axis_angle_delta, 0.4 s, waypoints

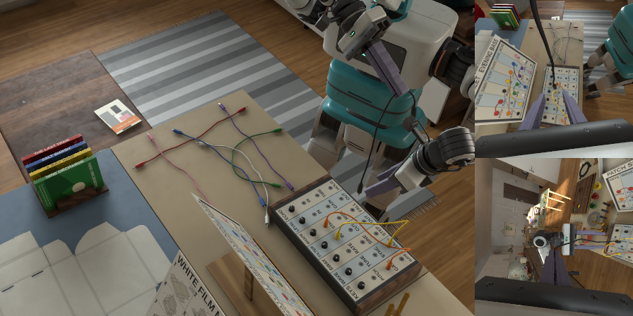R 452 202 600, 28 84 -46, -14 -44 -89, 2. L 500 230 354, -3 -49 -87, -100 5 1, 45. Base. Camera 1320 452 1325, -53 -41 -75, -62 79 0

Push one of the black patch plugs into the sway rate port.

right position: 0.0 0.0 0.0; gripper: 0.0
left position: -0.6 -2.9 -3.2; rotation: 0.99 0.13 -0.01 1.4; gripper: 3.4
base: 0.0 0.0 0.0
